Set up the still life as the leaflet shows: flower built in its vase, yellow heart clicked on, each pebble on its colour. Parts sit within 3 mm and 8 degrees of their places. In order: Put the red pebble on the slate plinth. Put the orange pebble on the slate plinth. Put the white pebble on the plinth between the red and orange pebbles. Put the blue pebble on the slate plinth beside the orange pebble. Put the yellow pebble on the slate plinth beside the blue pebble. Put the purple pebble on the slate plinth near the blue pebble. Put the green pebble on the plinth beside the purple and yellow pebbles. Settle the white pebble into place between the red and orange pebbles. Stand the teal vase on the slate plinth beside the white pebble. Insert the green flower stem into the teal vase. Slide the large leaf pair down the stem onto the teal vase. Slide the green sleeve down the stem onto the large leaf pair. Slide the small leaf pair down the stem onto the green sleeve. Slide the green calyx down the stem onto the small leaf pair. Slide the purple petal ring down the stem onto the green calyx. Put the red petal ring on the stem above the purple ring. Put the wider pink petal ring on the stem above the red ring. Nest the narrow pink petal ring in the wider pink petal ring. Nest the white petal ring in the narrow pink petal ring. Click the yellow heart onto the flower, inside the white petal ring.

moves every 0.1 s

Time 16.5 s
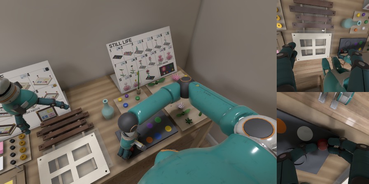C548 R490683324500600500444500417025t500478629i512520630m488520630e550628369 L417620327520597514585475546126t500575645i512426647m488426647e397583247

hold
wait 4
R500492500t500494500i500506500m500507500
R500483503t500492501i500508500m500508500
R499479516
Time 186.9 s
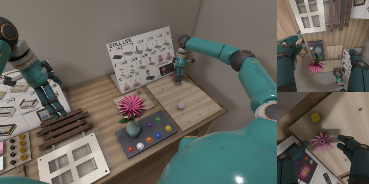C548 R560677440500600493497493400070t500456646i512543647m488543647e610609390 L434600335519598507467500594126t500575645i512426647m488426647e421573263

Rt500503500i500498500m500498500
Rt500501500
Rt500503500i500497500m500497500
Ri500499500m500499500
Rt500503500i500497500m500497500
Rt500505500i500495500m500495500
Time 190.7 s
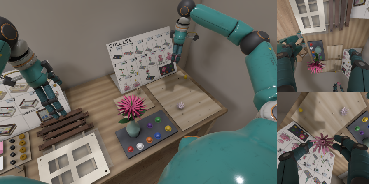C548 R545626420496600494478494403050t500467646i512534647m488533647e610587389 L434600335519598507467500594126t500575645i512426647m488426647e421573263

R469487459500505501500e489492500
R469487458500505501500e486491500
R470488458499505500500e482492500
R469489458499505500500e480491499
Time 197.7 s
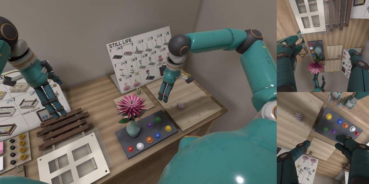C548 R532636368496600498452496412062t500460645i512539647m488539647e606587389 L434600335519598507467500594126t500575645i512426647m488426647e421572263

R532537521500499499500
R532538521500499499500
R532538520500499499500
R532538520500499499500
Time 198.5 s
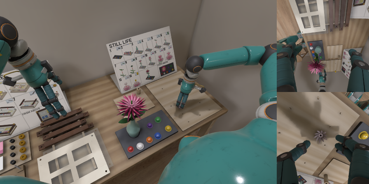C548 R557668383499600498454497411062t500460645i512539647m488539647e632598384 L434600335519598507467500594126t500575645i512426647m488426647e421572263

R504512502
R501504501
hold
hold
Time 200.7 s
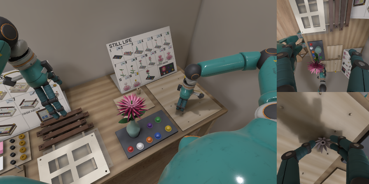C548 R558678384499600498454497411035t500473645i512525646m488526646e631603384 L434600335519598507467500594126t500575645i512426647m488426647e421572263

Ri500498500
hold
hold
R500496500
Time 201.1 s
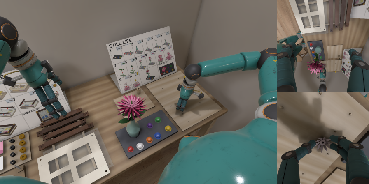C548 R558678384499600498454497411035t500474645i512525647m488526647e631603384 L434600335519598507467500594126t500575645i512426647m488426647e421572263

R500492500
R500491500
R500492500
R500495500
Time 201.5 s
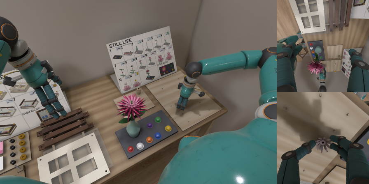C548 R558675384499600498454497411035t500474645i512525647m488526647e632601384 L434600335519598507467500594126t500575645i512426647m488426647e421572263

R500498500
hold
hold
R500492500500499501500
R500482500500497501500
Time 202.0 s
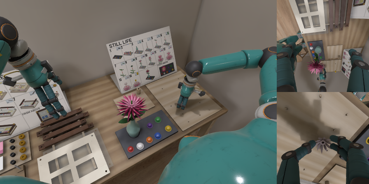C548 R558673384498600497455497411035t500474645i512525647m488526647e632601384 L434600335519598507467500594126t500575645i512426647m488426647e421572263

R499470500501496500500
R498460499500494500500
R496452497500493500500
R494448496500492500500e494478500
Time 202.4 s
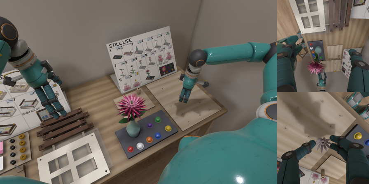C548 R557656383498600498462497407035t500474645i512525647m488526647e633594383 L434600335519598507467500594126t500575645i512426647m488426647e421572263

R491448495500492500500e491478501
R488449493500492500500e487480502
R482449490500491500500
R478454488499491500500
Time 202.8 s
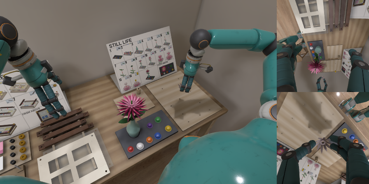C548 R552634380498600498475498403035t500474645i512525647m488526647e627585384 L434600335519598507467500594126t500575645i512426647m488426647e421572263

R471459485499492500500
R466463481500492500500
R461469478500492500500
R458474477500492501500e452485502
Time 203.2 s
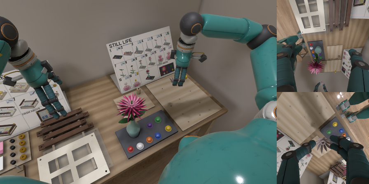C548 R538618373498600497487497401035t500474645i512525647m488526647e609579387 L434600335519598507467500594126t500575645i512426647m488426647e421573263

R457479477500492501500e450485498
R456482476500492500500e449487495
R455484475500492501500e451483490
R454489474500492501500e455481486
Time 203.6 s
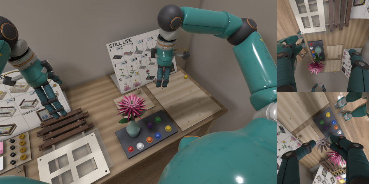C548 R519609362498600497499497400035t500474645i512525647m488526647e588572385 L434600335519598507467500594126t500575645i512426647m488426647e421573263

R453493474500492501500e454484483
R453497475501492501500
R458502477500492501500
R464504480500493501500
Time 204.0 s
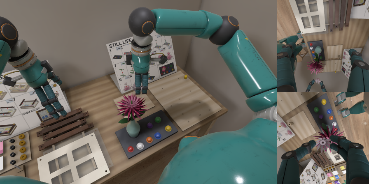C548 R499608352498600497511497401035t500474645i512525647m488526647e568569378 L434600335519598507467500594126t500575645i512426647m488426647e421573263

R473506486500495501500
R483507492500497501500
R493505496
hold
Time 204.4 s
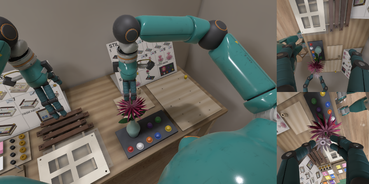C548 R490610348498600497516497401035t500474645i512525647m488526647e560570375 L434600335519598507467500594126t500575645i512426647m488426647e421573263

hold
hold
hold
R505500498
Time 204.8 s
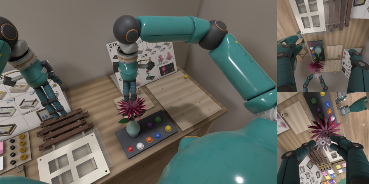C548 R491610347497600497516497401035t500474645i512525647m488526647e560570375 L434600335519598507467500594126t500575645i512426647m488426647e421573263

R511501495
R511504495
R508507497
R504506499
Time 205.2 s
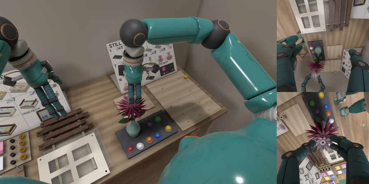C548 R495612346497600497516497401035t500474645i512525647m488526647e563571377 L434600335519598507467500594126t500575645i512426647m488426647e421573263

hold
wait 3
R499501499
R499502499
R499503500
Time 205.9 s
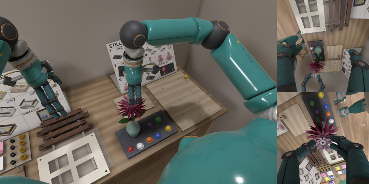C548 R495613346497600497516497401035t500474645i512525647m488526647e563571377 L434600335519598507467500594126t500575645i512426647m488426647e421573263

R500503500
R500503500
R500503500e501499500
Re501496499
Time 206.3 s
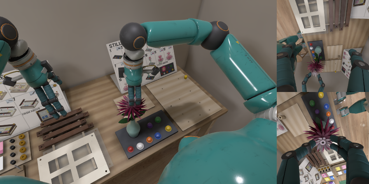C548 R495614346498600497516497401035t500474645i512525647m488526647e563572377 L434600335519598507467500594126t500575645i512426647m488426647e421573263

hold
hold
hold
R500502501
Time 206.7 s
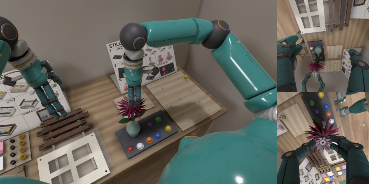C548 R495614346497600497516497401035t500474645i512525647m488526647e563571377 L434600335519598507467500594126t500575645i512426647m488426647e421573263

R500504501
hold
hold
hold
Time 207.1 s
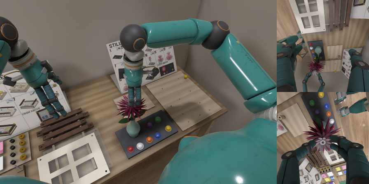C548 R495615346497600497516497401035t500474645i512525647m488526647e563571377 L434600335519598507467500594126t500575645i512426647m488426647e421573263

Rt500501500i500499500m500499500
R500499500t500501500i500499500m500499500
Rt500498500i500502500m500502500
Rt500497500i500503500m500503500
Rt500496500i500505500m500505500
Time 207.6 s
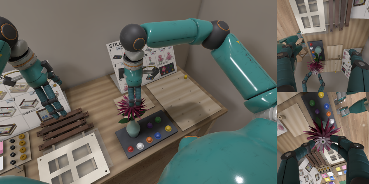C548 R495615346497600497516497401039t500471645i512527647m488528647e563571377 L434600335519598507467500594126t500575645i512426647m488426647e421573263

Rt500495500i500507500m500506500
Rt500496500
Rt500497500
R500498500t500501500i500499500m500499500
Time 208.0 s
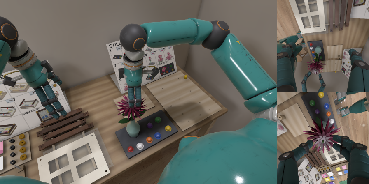C548 R495615346497600497516497401049t500467645i512533647m488533647e563571377 L434600335519598507467500594126t500575645i512426647m488426647e421573263

R501490500t500503500i500497500m500497500
R503481503t500502500
R512478515t500502500
R522482528501499499500t500499500
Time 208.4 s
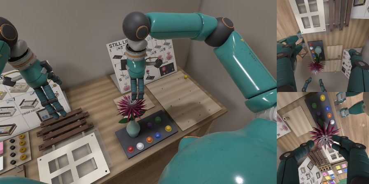C548 R498607350497600497516497401044t500469645i512530647m488530647e565569377 L433600335519598507467500594126t500575645i512426647m488426647e421573263

R528496537t500499500
R531510539e538510518
R532519540e540515518
R531523540e539515515
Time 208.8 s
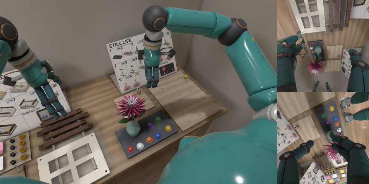C548 R512612367498600497517498402044t500468645i512530647m488530647e581572384 L434600335519598507467500594126t500575645i512426647m488426647e421573263

R530525539
R530526538501500499500
R530526538
R530526538
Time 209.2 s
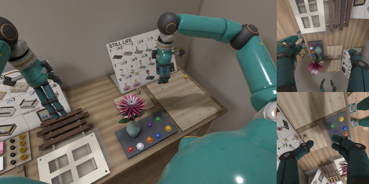C548 R525623383499600498517498402044t500468645i512530647m488530647e596580388 L434600335519598507467500594126t500575645i512426647m488426647e421573263

R530526538
R530526538e530512501
R530526538501500499500e529510499
R530526538e527510498
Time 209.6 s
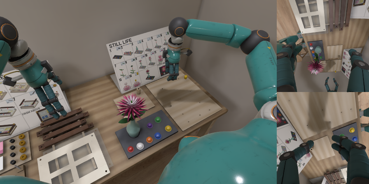C548 R538634399499600498517498402044t500468645i512530647m488530647e610586389 L434600335519598507467500594126t500575645i512426647m488426647e421573263

R530526538
R530526538501500500500
R530525538
R530526538501499500500
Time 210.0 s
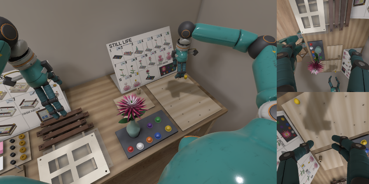C548 R551646416499600498517499402044t500468645i512530647m488530647e620591388 L434600335519598507467500594126t500575645i512426647m488426647e421573263

R530526538501499499500
R530526538
R530527538e506508499
R530527537501500500500
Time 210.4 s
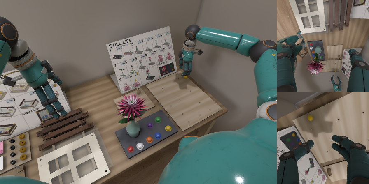C548 R564657432500600499518499402044t500468645i512530647m488530647e623596387 L434600335519598507467500594126t500575645i512426647m488426647e421573263

R528528535
R524529531501500499500
R517525522
R510519513
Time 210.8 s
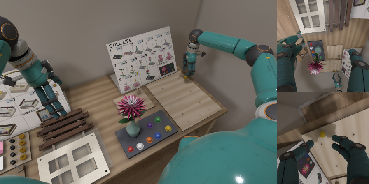C548 R574669443500600499518499402044t500468645i512530647m488530647e622601388 L434600335519598507467500594126t500575645i512426647m488426647e421573263

R504511505501500500500
R501504501
hold
hold
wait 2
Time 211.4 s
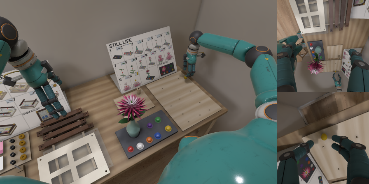C548 R574671444500600500518500402044t500468645i512530647m488530647e622603388 L434600335519598507467500594126t500575645i512426647m488426647e421573263

R500507500t500505500i500495500m500495500
R501514499
R501518499t500505500i500495500m500495500
R500515500t500505500i500495500m500495500
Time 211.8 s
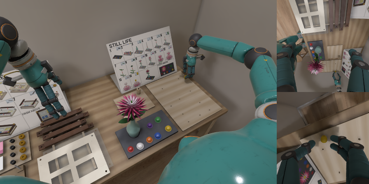C548 R575675444500600500518500402036t500473645i512525647m488525647e622605388 L434600335519598507467500594126t500575645i512426647m488426647e421573263

R500509500t500505500i500495500m500495500
Rt500505500i500495500m500495500
Rt500505500i500495500m500495500
Rt500505500i500495500m500495500
